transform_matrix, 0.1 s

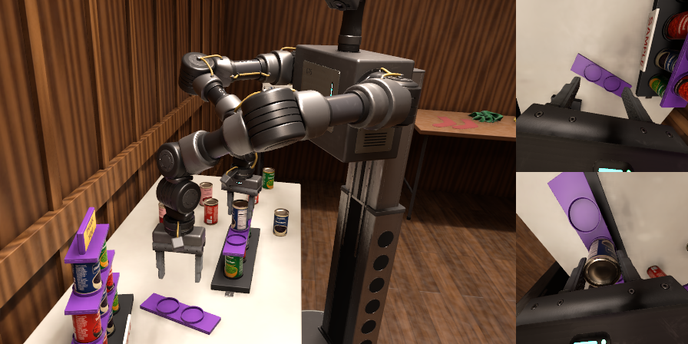R 351 -3 164, 1 0 -100, 79 -61 1, 51. L 579 240 152, 0 0 -100, 90 -43 0, 76. Base. Camera 725 1064 750, -34 -86 -37, -94 35 6
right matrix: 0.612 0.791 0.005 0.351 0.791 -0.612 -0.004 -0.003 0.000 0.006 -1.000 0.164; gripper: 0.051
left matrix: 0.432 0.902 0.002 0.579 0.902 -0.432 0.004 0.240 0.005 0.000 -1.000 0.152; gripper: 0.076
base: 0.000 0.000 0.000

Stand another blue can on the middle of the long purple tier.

right matrix: 0.611 0.791 0.005 0.351 0.791 -0.611 -0.005 -0.004 -0.001 0.007 -1.000 0.163; gripper: 0.069
left matrix: 0.432 0.902 0.002 0.579 0.902 -0.432 0.004 0.240 0.004 0.000 -1.000 0.152
